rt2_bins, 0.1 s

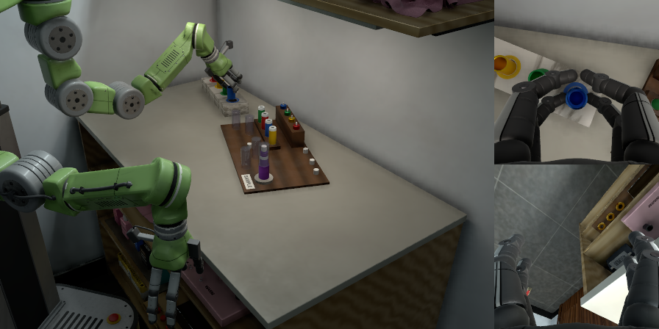R 580 -235 841, 0 0 -100, 0 100 0, 126, tips 18 -74 147, 18 74 147, -18 74 147, -18 -74 147. L 401 699 899, 33 50 -80, 84 -54 1, 3, tips 18 12 143, 18 -7 141, -18 -19 146, -18 20 146. Base. Camera 920 -890 1556, -25 83 -51, 96 28 -1

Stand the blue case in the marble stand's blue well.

0 128 128 128 128 128 128 0 128 128 128 128 128 128 128 128 128 128 128 128 128 129 126 128 128 128 251 128 128 128 128 128 128 128 128 128 128 128 128 128 128 128
